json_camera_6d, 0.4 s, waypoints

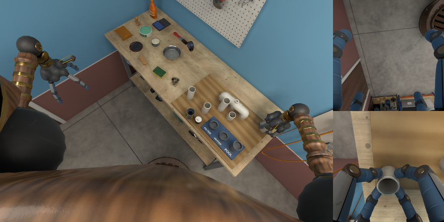R 677 110 1074, 0 39 92, 8 -92 39, 42, tips 0 -31 178, 30 0 178, 0 30 179, -31 0 178. L -564 -155 917, 0 39 92, 98 19 -8, 195, tips 0 110 179, 110 0 179, 0 -110 179, -110 0 179. Base. Camera 1092, 0 -39 -92
{"right": {"position": [0.677, 0.110, 1.074], "rotation": [-0.997, -0.076, 0.034, 0.083, -0.918, 0.387], "gripper": 0.042, "thumb": [0.000, -0.031, 0.178], "index": [0.030, 0.000, 0.178], "middle": [0.000, 0.030, 0.179], "ring": [-0.031, 0.000, 0.178]}, "left": {"position": [-0.564, -0.155, 0.917], "rotation": [0.202, -0.902, 0.382, 0.979, 0.185, -0.080], "gripper": 0.195, "thumb": [0.000, 0.110, 0.179], "index": [0.110, 0.000, 0.179], "middle": [0.000, -0.110, 0.179], "ring": [-0.110, 0.000, 0.179]}, "base": [0.000, 0.000, 0.000]}

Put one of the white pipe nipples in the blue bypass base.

{"right": {"position": [0.646, 0.104, 1.044], "rotation": [-0.997, -0.076, 0.034, 0.083, -0.918, 0.387], "gripper": 0.027, "thumb": [0.000, -0.020, 0.173], "index": [0.014, 0.000, 0.171], "middle": [0.000, 0.012, 0.170], "ring": [-0.014, 0.000, 0.171]}, "left": {"position": [-0.564, -0.155, 0.916], "rotation": [0.202, -0.902, 0.381, 0.979, 0.185, -0.080], "gripper": 0.195, "thumb": [0.000, 0.110, 0.179], "index": [0.110, 0.000, 0.179], "middle": [0.000, -0.110, 0.179], "ring": [-0.110, 0.000, 0.179]}, "base": [0.000, 0.000, 0.000]}
